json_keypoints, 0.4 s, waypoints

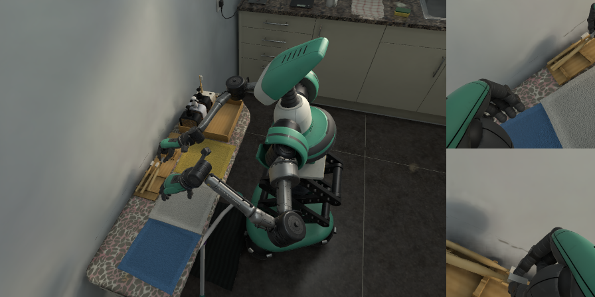R 623 223 842, 32 34 -88, 94 1 34, 0, tips 15 38 124, 16 57 125, 7 45 62, -10 43 56, -22 42 51. L 401 464 1016, 1 0 -100, -100 0 -1, 59, tips 15 -10 124, 21 -84 125, 4 -84 125, -12 -84 122, -28 -86 109. Base. Camera 48 923 1903, 23 -61 -76, -95 -30 -5
{"right": {"points": [585.0, 181.4, 947.9, 614.1, 222.7, 838.5, 632.9, 222.8, 845.4], "thumb": [15.0, 37.9, 124.3], "index": [15.9, 57.1, 125.0], "middle": [6.6, 45.2, 62.2], "ring": [-9.9, 43.2, 55.8], "little": [-21.9, 41.9, 51.0]}, "left": {"points": [399.8, 464.5, 1135.6, 361.2, 464.3, 1015.3, 440.4, 464.1, 1016.0], "thumb": [15.1, -9.7, 124.4], "index": [21.0, -83.9, 125.3], "middle": [3.7, -83.9, 125.4], "ring": [-12.4, -84.2, 121.6], "little": [-27.7, -86.4, 109.4]}, "base": [0.0, 0.0, 0.000]}

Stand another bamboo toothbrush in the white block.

{"right": {"points": [541.0, 164.5, 1050.7, 568.4, 154.7, 933.8, 587.3, 156.7, 939.8], "thumb": [17.9, 48.9, 120.3], "index": [17.8, 46.8, 121.4], "ring": [-10.0, 43.4, 55.5], "little": [-21.5, 42.0, 51.1]}, "left": {"points": [399.6, 464.4, 1135.9, 361.2, 464.3, 1015.6, 440.1, 464.0, 1016.3], "thumb": [15.1, -10.3, 124.4], "index": [21.0, -83.3, 125.3], "middle": [3.7, -84.1, 125.4], "ring": [-12.3, -84.4, 121.6], "little": [-27.6, -86.4, 109.4]}, "base": [0.0, -0.2, 0.000]}
